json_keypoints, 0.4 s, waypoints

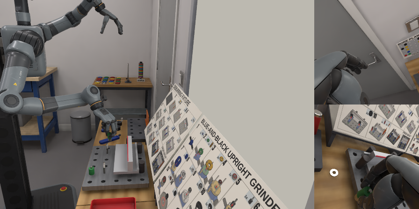R 386 -387 905, 0 -3 -100, 51 -86 2, 14, tips 17 33 123, 25 63 124, 6 63 124, -14 43 56. L 512 33 1384, 0 0 -100, -100 0 0, 96, tips 17 13 122, 29 -106 123, 6 -107 125, -18 -107 121. Base. Camera 160 -1385 1412, 41 85 -32, 91 -42 4
{"right": {"points": [386.1, -384.1, 1025.4, 377.7, -372.7, 905.1, 394.9, -401.5, 905.9], "thumb": [16.7, 32.8, 122.8], "index": [25.0, 63.0, 124.2], "middle": [5.6, 62.7, 123.8], "ring": [-13.5, 42.7, 56.4]}, "left": {"points": [512.2, 32.8, 1504.0, 454.0, 32.8, 1384.1, 570.0, 32.7, 1383.9], "thumb": [16.9, 12.7, 121.9], "index": [29.1, -106.0, 123.5], "middle": [5.6, -106.9, 124.6], "ring": [-18.0, -107.0, 121.0]}, "base": [0.0, 0.0, 0.000]}

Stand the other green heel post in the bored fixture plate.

{"right": {"points": [314.9, -443.6, 1027.4, 310.6, -439.1, 907.1, 320.1, -456.7, 907.8], "thumb": [18.7, 47.7, 117.8], "index": [24.0, 55.1, 121.9], "middle": [5.6, 56.0, 121.2], "ring": [-13.4, 42.8, 56.4]}, "left": {"points": [511.5, 32.8, 1504.1, 453.8, 32.9, 1384.0, 569.8, 32.8, 1384.2]}}
